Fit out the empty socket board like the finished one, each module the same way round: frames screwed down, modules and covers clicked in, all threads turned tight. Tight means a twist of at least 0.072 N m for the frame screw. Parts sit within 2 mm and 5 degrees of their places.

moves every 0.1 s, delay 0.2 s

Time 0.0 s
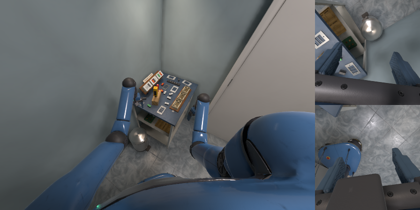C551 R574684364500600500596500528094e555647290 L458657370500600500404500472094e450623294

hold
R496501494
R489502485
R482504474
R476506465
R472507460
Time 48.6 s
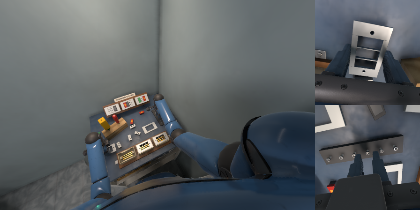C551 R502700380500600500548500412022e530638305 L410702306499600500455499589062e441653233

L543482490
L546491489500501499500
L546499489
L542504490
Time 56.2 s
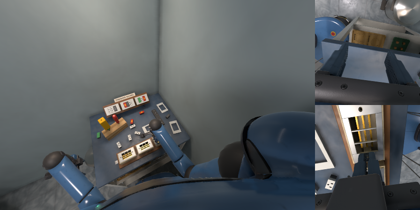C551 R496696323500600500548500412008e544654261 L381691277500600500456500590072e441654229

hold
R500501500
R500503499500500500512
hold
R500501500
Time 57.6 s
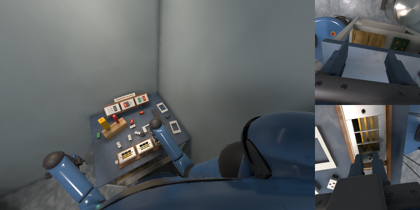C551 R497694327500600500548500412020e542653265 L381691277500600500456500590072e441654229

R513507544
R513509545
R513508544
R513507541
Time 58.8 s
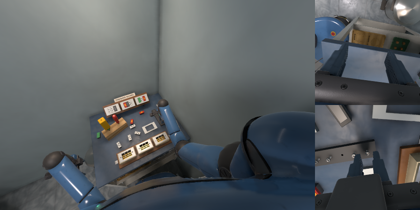C551 R509700366500600500548500412023e535646291 L381691277500600500456500590072e441654229

R500505500500503500500
R501511501500506500500
R501512500
R500510500
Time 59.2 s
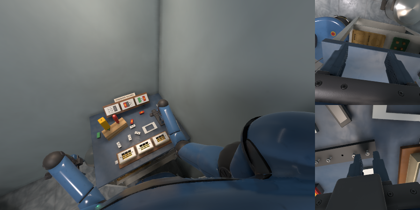C551 R509701366500600500546500411023e535646291 L381691277500600500456500590072e441654229

R500506500
R500502500
hold
R500500500500500500484
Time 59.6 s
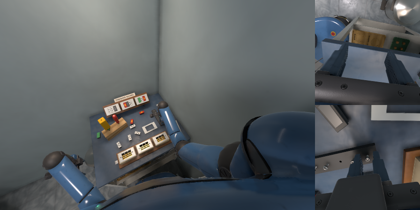C551 R509705367500600500543500410023e535646291 L381691277500600500456500590072e441654229

R500499500
hold
hold
hold
hold
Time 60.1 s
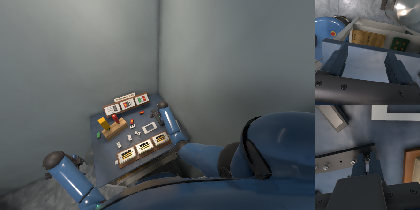C551 R509705367500600500543500410008e535646291 L381691277500600500456500590072e441654229

R500500500500500500497
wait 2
R500489499
R500479497
R502479487
R505483473500499500500
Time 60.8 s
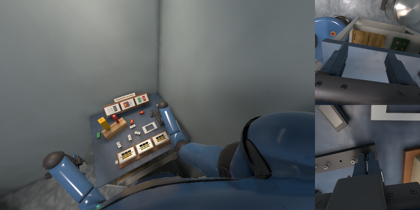C551 R509703366500600500543500410008e535646291 L381691277500600500456500590072e441654229

R507486460500498500500
R508488451500498500500
R509490448500498500500
R509492452499498500500
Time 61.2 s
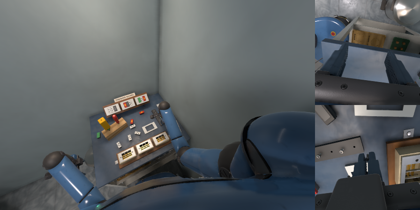C551 R511695353500600501545501411008e540651276 L381691277500600500456500590072e441654229

R507496463
R504501476499499500500
R502503487
R501502495
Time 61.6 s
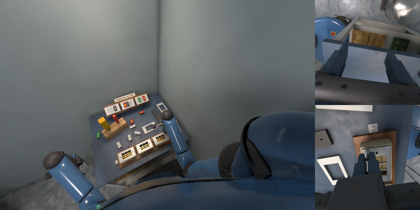C551 R514692335500600501547501412008e545654263 L381691277500600500456500590072e441654229

hold
hold
R500502499
R500504499
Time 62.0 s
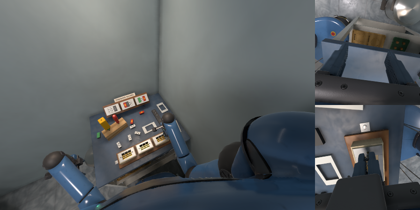C551 R515693332500600500548500412008e545654261 L381691277500600500456500590072e441654229

R500504500
R500504500
R500505500
R500505500
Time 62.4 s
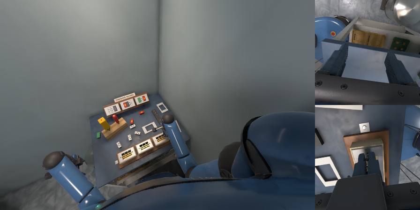C551 R515694332500600500548500412008e546654261 L381691277500600500456500590072e441654229

R501504500
R501504500
hold
hold
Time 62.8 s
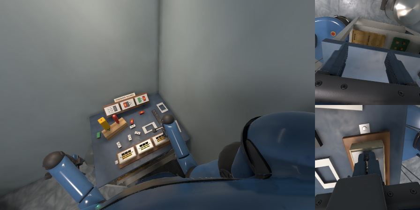C551 R515696332500600500548500412008e546654260 L381691277500600500456500590072e441654229

hold
R500501500
R500503500500500500512
hold
R500501500
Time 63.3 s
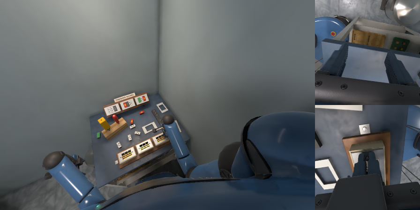C551 R515697332500600500548500412008e546654260 L381691277500600500456500590072e441654229

hold
R500499501
R499492505
R497486513
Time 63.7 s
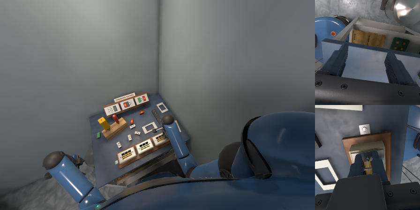C551 R515697333500600500548500412020e546654260 L381691277500600500456500590072e441654229

R493490529
R490499542500500500503
R488506549
R488509551
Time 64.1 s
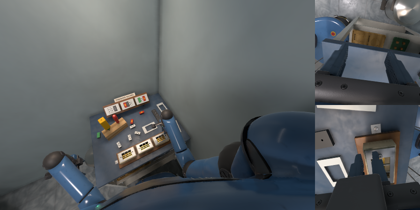C551 R512694345500600500548500412020e541652272 L381691277500600500456500590072e441654229

R488510550
R489509546
R492507535
R494504524
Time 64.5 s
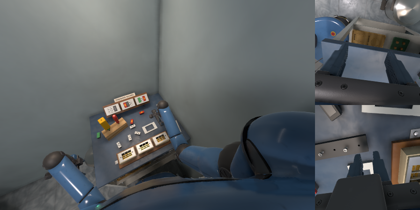C551 R508698363500600499548499412023e536648287 L381691276500600500456500590072e441654229

R497502513501499500500
R499501505
R500500501
hold
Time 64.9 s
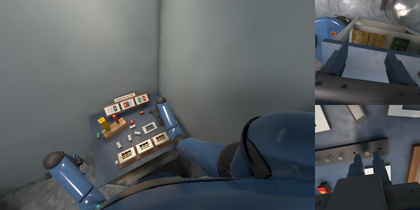C551 R506700373500600500548500412023e533643297 L381691277500600500456500590072e441654229

hold
hold
R500506500
R500511500
R500512500
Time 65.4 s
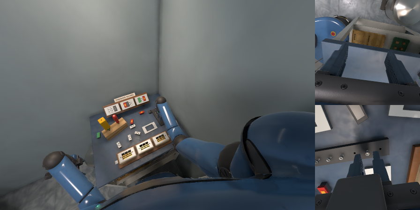C551 R505700373500600500548500412023e533643298 L381691277500600500456500590072e441654229

R500510500
R500506500
R500502500
hold
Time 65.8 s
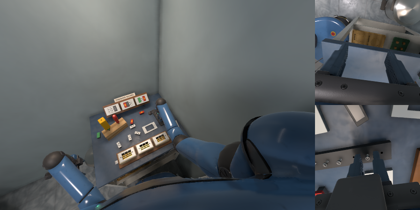C551 R505705373500600500548500412023e533643298 L381691277500600500456500590072e441654229

R500500500500501500484
hold
hold
hold
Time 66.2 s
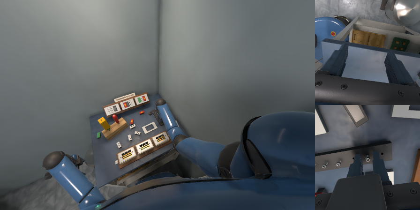C551 R505705373500600500548500412023e533643298 L381691277500600500456500590072e441654229

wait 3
R500499499500500500497
hold
hold
R500500500
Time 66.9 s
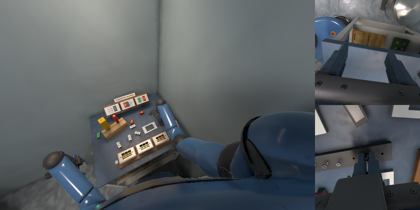C551 R505705373500600500548500412008e533643298 L381691277500600500456500590072e441654229

R500499500
R500492499
R499486497
R495487487
R491491477
R488492466
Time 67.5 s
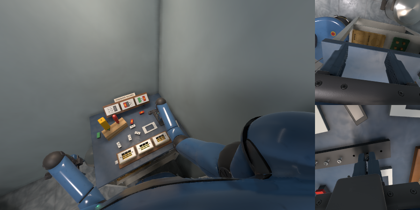C551 R505701372500600500548500412008e533644296 L381691277500600500456500590072e441654229

R485491458
R484491455
R483491455
R483492454
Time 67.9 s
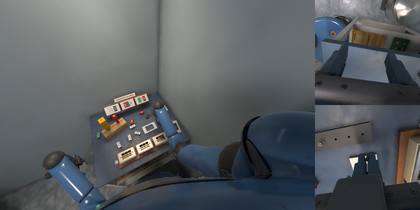C551 R499698356500600501548500412008e534649283 L381691277500600500456500590072e441654229

R483492454
R483491455
R483491455
R485493459
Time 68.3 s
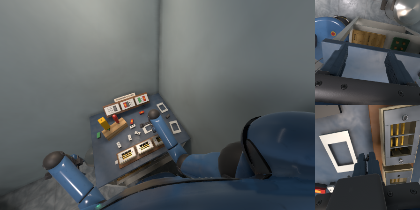C551 R491694336500600501548501412008e537652271 L381691277500600500456500590072e441654229

R488495466
R491500478
R495505488
R498505495
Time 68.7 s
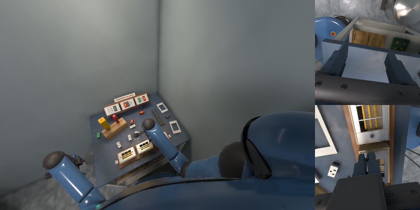C551 R485691320500600501548501412008e540653265 L381691277500600500456500590072e441654229

hold
hold
R500500500
hold
